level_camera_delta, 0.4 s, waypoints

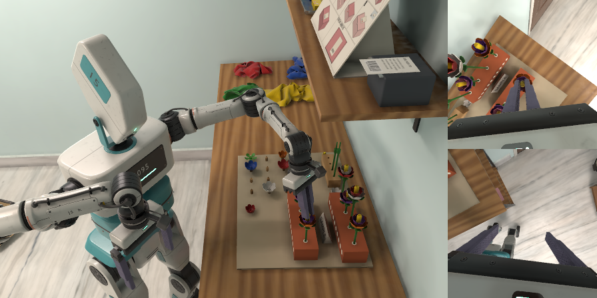R -250 824 608, 0 100 0, -59 0 -81, 128. L 197 952 869, 14 98 -15, -74 0 -68, 14. Base. Camera 1164, -5 61 79, 100 8 0

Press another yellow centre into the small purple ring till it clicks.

L501500500500500500518 B500500500
